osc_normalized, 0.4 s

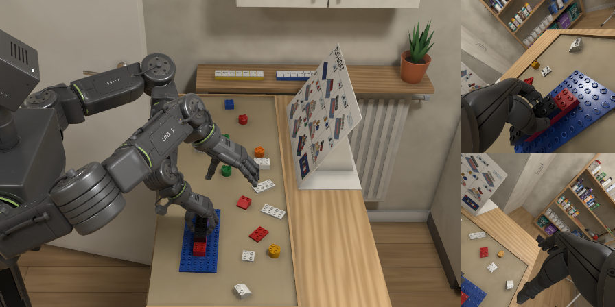R 535 -10 332, 0 0 -100, 100 0 0, 81, tips 13 -10 103, 18 89 104, 3 90 105, -11 90 102, -24 88 86. L 458 93 52, 0 0 -100, -100 3 0, 25, tips 13 -19 104, 21 -57 105, 5 -57 105, -9 -36 47, -18 -35 43. Base. Camera 529 -953 1172, 0 77 -64, 100 1 1

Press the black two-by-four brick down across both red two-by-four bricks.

[0.002, -0.001, -0.001, 0.000, 0.000, 0.000, -1.00, 0.000, 0.000, 0.000, 0.000, 0.000, 0.000, 0.000, 0.000, 0.000, 0.000, 0.000, 0.000, 0.000, 0.000, 0.000, 0.002, 0.006, -0.022, 0.000, 0.000, 0.000, 0.73, 0.000, 0.000, 0.000, -0.005, 0.006, -0.004, 0.002, 0.012, -0.006, 0.000, 0.000, 0.000, 0.000, 0.000, 0.000, 0.000, 0.000, 0.000]
